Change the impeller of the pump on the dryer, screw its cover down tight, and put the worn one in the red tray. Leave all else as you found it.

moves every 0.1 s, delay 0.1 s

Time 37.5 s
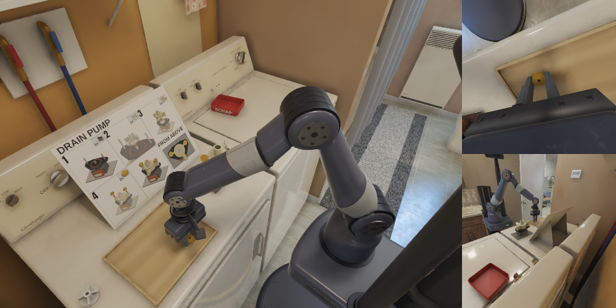C544 R471688355500600500438500422025e538578357

hold
hold
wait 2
R501492501
R501483501500501500504
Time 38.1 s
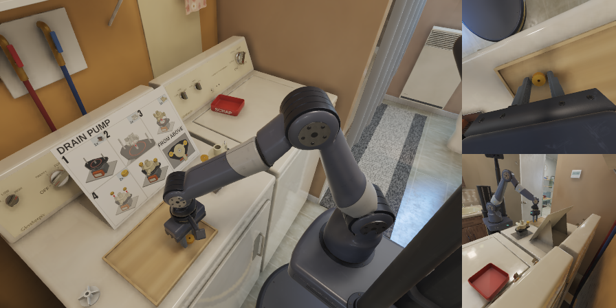C544 R471687355501600500438500422036e539578357

R502476504500506500500
R503472509500513500500
R504468520500527500500
R505467530500539500500
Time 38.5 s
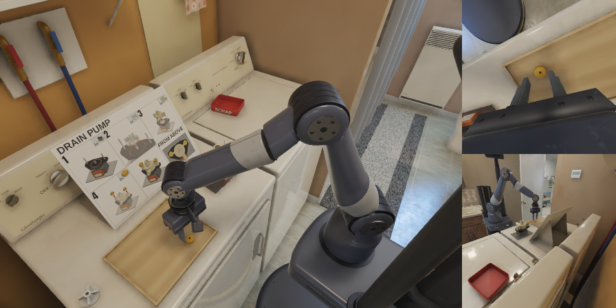C544 R471678357500600500431500428040e543575358

R505470536500546500500
R506474537500550500500
R506477537500552500500
R506480537500552500500
